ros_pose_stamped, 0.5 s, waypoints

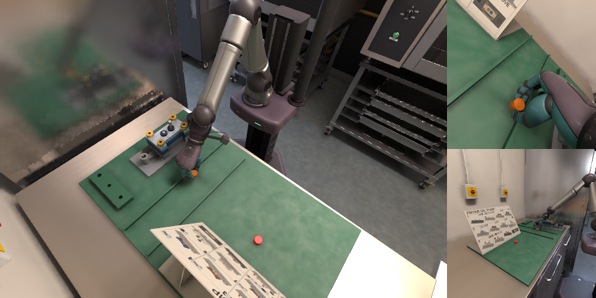R 551 64 34, 0 0 -100, 99 17 0, 21, tips 15 23 125, 24 59 126, 7 59 126, -10 40 66, -22 39 59. Base. Camera 849 449 817, -47 -38 -79, -65 76 2
pose: {position: {x: 0.5507, y: 0.0643, z: 0.0336}, orientation: {x: -0.644, y: -0.765, z: -0.002, w: 0.000}}
gripper: {position: 0.0208}
thumb: {thumb_x: 0.0150, thumb_y: 0.0233, thumb_z: 0.1247}
index: {index_x: 0.0242, index_y: 0.0591, index_z: 0.1261}
middle: {middle_x: 0.0066, middle_y: 0.0591, middle_z: 0.1256}
ring: {ring_x: -0.0098, ring_y: 0.0405, ring_z: 0.0658}
little: {little_x: -0.0215, little_y: 0.0387, little_z: 0.0592}
base: {forward: 0.0000, left: 0.0000, turn_left: 0.000}

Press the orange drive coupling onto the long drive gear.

pose: {position: {x: 0.5464, y: 0.0527, z: 0.0642}, orientation: {x: -0.644, y: -0.765, z: -0.001, w: 0.000}}
gripper: {position: 0.0043}
thumb: {thumb_x: 0.0152, thumb_y: 0.0342, thumb_z: 0.1226}
index: {index_x: 0.0227, index_y: 0.0560, index_z: 0.1238}
middle: {middle_x: 0.0056, middle_y: 0.0531, middle_z: 0.1236}
ring: {ring_x: -0.0098, ring_y: 0.0404, ring_z: 0.0604}
little: {little_x: -0.0200, little_y: 0.0398, little_z: 0.0540}
base: {forward: -0.0001, left: 0.0001, turn_left: 0.000}
